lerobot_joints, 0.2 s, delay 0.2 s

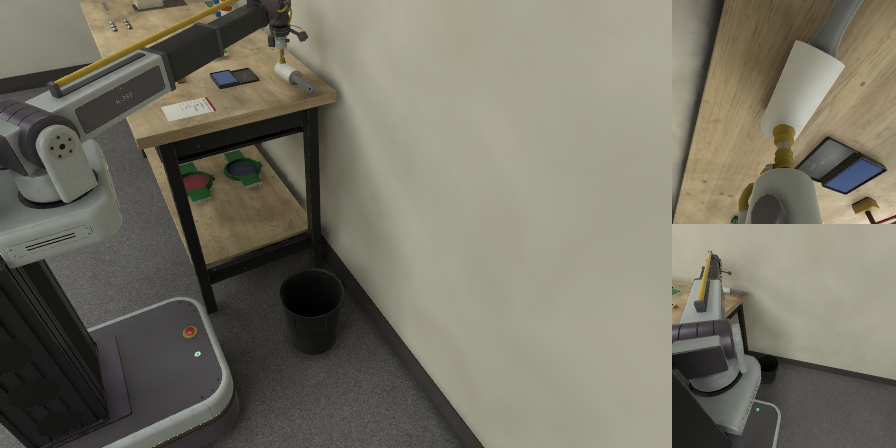R joints -31 93 177 196 0 -93 77, 779 441 950, 0 0 -100, -72 -69 0, 0. Torso joints 598. Camera 199 -1009 1579, 36 66 -66, 88 -48 0
{"j1.pos": -31.2, "j2.pos": 93.0, "j3.pos": 177.1, "j4.pos": 196.2, "j5.pos": 0.0, "j6.pos": -92.9, "j7.pos": 77.5, "grip.pos": 0, "t1.pos": 598.4}

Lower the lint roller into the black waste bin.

{"j1.pos": -31.2, "j2.pos": 94.7, "j3.pos": 177.5, "j4.pos": 196.5, "j5.pos": 0.0, "j6.pos": -94.8, "j7.pos": 77.5, "grip.pos": 0, "t1.pos": 598.3}
